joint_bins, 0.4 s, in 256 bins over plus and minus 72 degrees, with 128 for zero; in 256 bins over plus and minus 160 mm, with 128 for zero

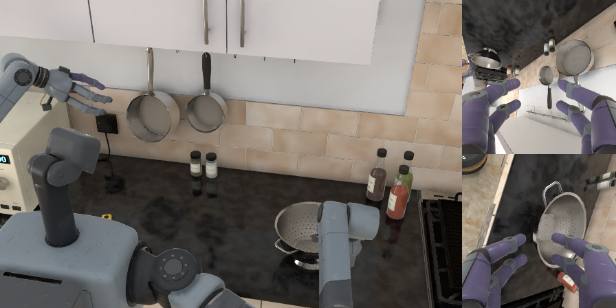R joints 109 121 -103 126 96 -65 -20, 493 -548 164, 52 23 -82, 75 33 57, 46, tips 22 -33 175, 22 33 175, -22 33 176, -22 -33 176. L joints 64 58 -30 108 98 -74 -100, 710 197 447, 50 -68 -55, 81 59 1, 69, tips 22 44 176, 22 -44 176, -22 -45 176, -22 44 176. Torso joints 693. Camera -757 -524 1274, 82 17 -55, 20 -98 0

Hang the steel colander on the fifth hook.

128 128 127 128 127 130 129 78 128 128 128 128 128 128 128 128 128 128 128 128 128 128 128 128 128 128 128 117 128 128 128 128 128 128 128 128 128 128 128 128 128
